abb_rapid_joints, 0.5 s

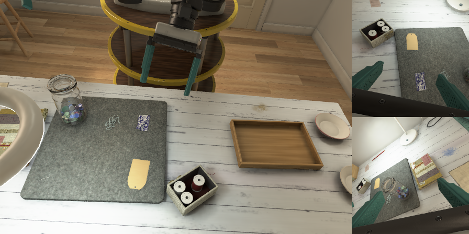R joints 60 9 -1 135 77 48 65, 444 -412 262, 76 21 -61, -3 -93 -36, 110. L joints -55 36 -46 135 141 23 44, 580 11 169, 59 -18 -79, -30 -95 0, 110. Camera 1044 18 590, -64 4 -76, -3 100 8
T_ROB_R: MoveAbsJ [59.7,8.6,-1.4,134.5,77.2,47.9,64.9], vmax, fine, tool0;
T_ROB_R: g_MoveTo 110.0;
T_ROB_L: MoveAbsJ [-54.8,35.7,-45.8,134.7,140.8,23.3,44.0], vmax, fine, tool0;
T_ROB_L: g_MoveTo 109.7;

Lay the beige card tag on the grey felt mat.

Stop;
